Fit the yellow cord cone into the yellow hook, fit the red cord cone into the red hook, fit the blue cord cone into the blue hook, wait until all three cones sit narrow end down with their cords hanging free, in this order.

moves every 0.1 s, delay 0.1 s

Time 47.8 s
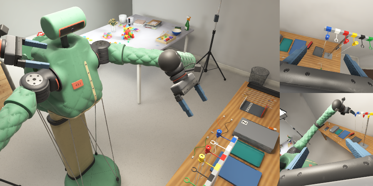C536 R416587428584539538534518408110e338667345 L557636412554572456436500423110e567654542

L499499502
hold
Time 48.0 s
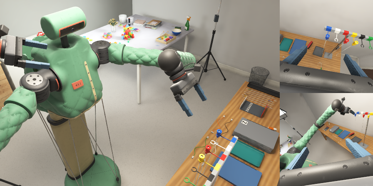C536 R416587428584539538534518408110e338667345 L557636412553572456436500423110e567654542

hold
hold
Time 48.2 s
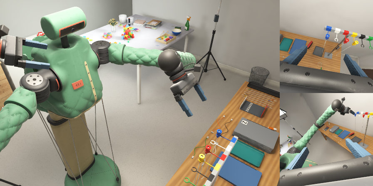C536 R416587428584539538534518408110e338667345 L557636412553572456436500423110e567654542

hold
hold
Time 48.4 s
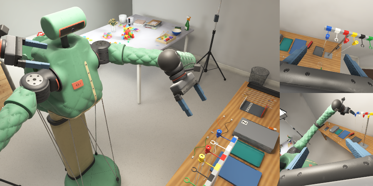C536 R416587428584539538534518408110e338667345 L557636412553572456436500423110e567654542

hold
hold
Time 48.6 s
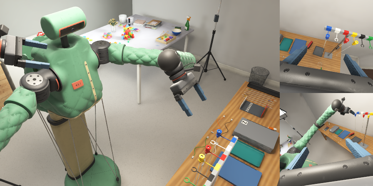C536 R416587428584539538534518408110e338667345 L557636412553572456436500423110e567654542

hold
hold
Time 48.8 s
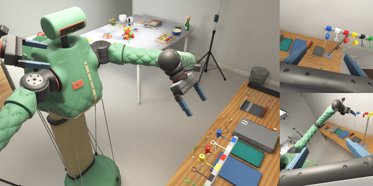C536 R416587428584539538534518408110e338667345 L557636412553572456436500423110e567654542

hold
hold
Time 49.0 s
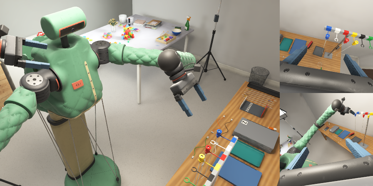C536 R416587428584539538534518408110e338667345 L557636412553572456436500423110e567654542

hold
hold
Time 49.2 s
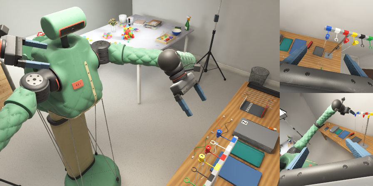C536 R416587428584539538534518408110e338667345 L557636412553572456436500423110e567654542

hold
hold
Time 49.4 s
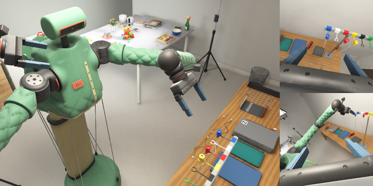C536 R416587428584539538534518408110e338667345 L557636412553572456436500423110e567654542

hold
hold
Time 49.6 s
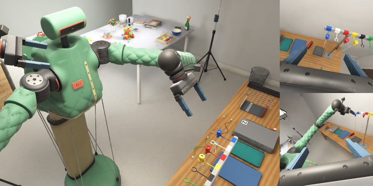C536 R416587428584539538534518408110e338667345 L557636412553572456436500423110e567654542

hold
hold
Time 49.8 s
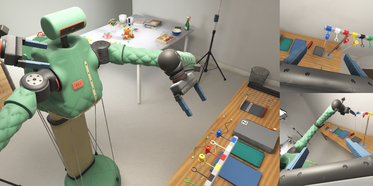C536 R416587428584539538534518408110e338667345 L557636412553572456436500423110e567654542

hold
hold
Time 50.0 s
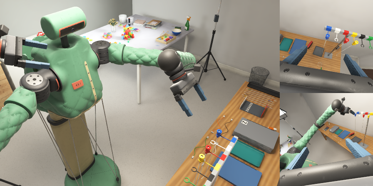C536 R416587428584539538534518408110e338667345 L557636412553572456436500423110e567654542

hold
hold
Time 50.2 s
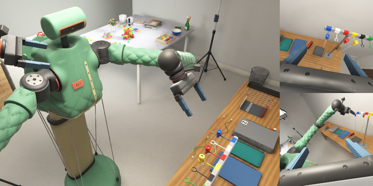C536 R416587428584539538534518408110e338667345 L557636412553572456436500423110e567654542

hold
hold
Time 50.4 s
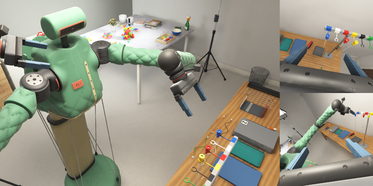C536 R416587428584539538534518408110e338667345 L557636412553572456436500423110e567654542

hold
hold
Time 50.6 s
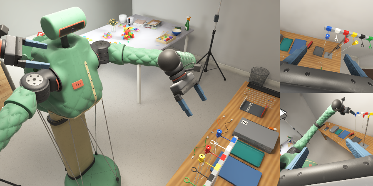C536 R416587428584539538534518408110e338667345 L557636412553572456436500423110e567654542

done
